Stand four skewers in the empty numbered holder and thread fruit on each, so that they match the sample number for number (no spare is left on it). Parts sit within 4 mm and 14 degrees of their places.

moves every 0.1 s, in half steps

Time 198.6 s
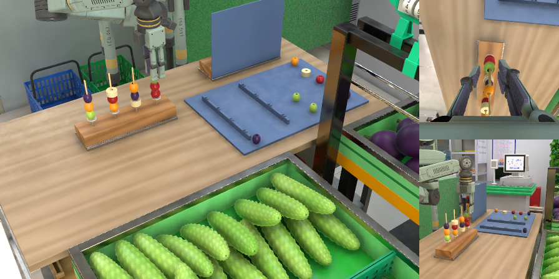C537 R455686587500600500560500420037e376651624

R524418509e531448499
R561450521500502500500
R595496533501504498504
R619526539501508494500
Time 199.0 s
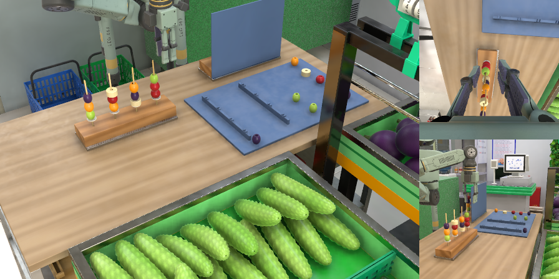C537 R466675591501600500559500419037e385642621

R630536542502514492500e572502439
R631538545502518490500e582522428
R631538545503518488500e587530430
R633538546503518488500e595526438
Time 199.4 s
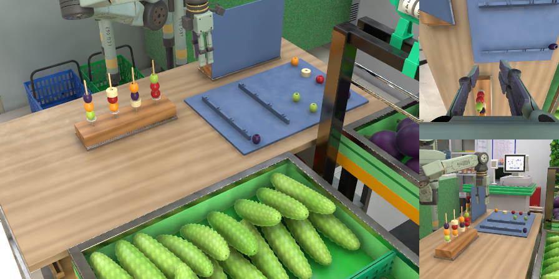C537 R494683600506600501549498413041e402644607

R633536546501520487500e601530443
R629536544502520486500e601522456
R629536544504520486500e606532461
R634536544504520486500e614532469
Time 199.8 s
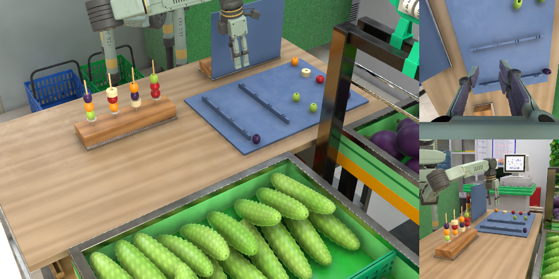C537 R522690609514599502536497407041e425649597

R632538543506518487500
R633538546506518487500
R631536545504520486500
R633536546504520486500
